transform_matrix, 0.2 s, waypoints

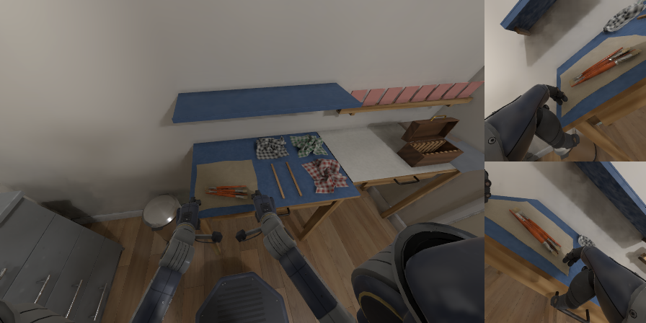R 393 -115 811, 33 0 -94, 94 0 33, 73, tips 15 3 125, 24 90 125, 7 91 126, -10 40 67, -21 39 60. L 400 126 812, 33 0 -94, -94 0 -33, 72, tips 15 -4 124, 23 -90 125, 6 -90 125, -10 -40 66, -21 -39 60. Base. Head -9 49. Camera 108 -11 1442, 65 -10 -75, -15 -99 0
right matrix: -0.002 0.944 0.330 0.393 1.000 0.003 -0.002 -0.115 -0.003 0.330 -0.944 0.811; gripper: 0.073; thumb: 0.015 0.003 0.125; index: 0.024 0.090 0.125; middle: 0.007 0.091 0.126; ring: -0.010 0.040 0.067; little: -0.021 0.039 0.060
left matrix: 0.006 -0.944 0.330 0.400 -1.000 -0.005 0.003 0.126 -0.001 -0.330 -0.944 0.812; gripper: 0.072; thumb: 0.015 -0.004 0.124; index: 0.023 -0.090 0.125; middle: 0.006 -0.090 0.125; ring: -0.010 -0.040 0.066; little: -0.021 -0.039 0.060
base: 0.000 0.000 0.000
head: -0.149 0.850

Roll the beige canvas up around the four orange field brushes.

right matrix: -0.002 0.908 0.419 0.394 1.000 0.002 0.000 -0.116 -0.001 0.419 -0.908 0.806; thumb: 0.015 0.002 0.125; middle: 0.007 0.091 0.125
left matrix: 0.004 -0.908 0.419 0.400 -1.000 -0.004 0.002 0.126 0.000 -0.419 -0.908 0.806; index: 0.023 -0.091 0.125; middle: 0.006 -0.091 0.125
head: -0.151 0.850
